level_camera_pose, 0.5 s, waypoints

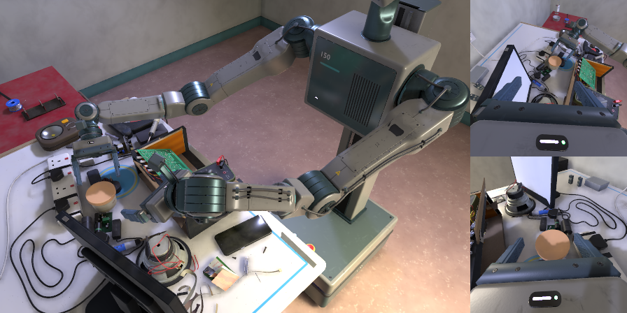R -426 825 721, 26 50 -83, -95 0 -30, 103. L -199 619 487, -68 57 46, 56 0 83, 110. Camera 928, -1 72 70, 100 1 0
R393706430526550417405500470103 L450655372432557546556500583110

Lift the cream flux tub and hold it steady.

R393710429526550417405499470103
